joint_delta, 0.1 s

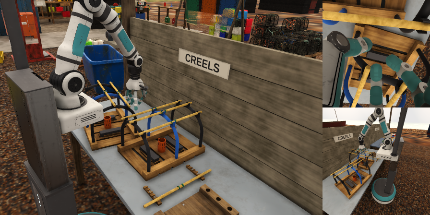R joints -6 17 128 1 35 -121, 462 48 341, 0 0 -100, -60 80 0, 29, tips 0 -23 147, 113 -36 129, 13 18 146, -13 18 146, -113 -37 129. Torso joints 871. Base. Camera -328 -1001 967, 62 64 -45, 73 -68 3

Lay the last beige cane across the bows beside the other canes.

R573501503492498486501t500500500i500500500m500500500r500500500l500500500 B500500500
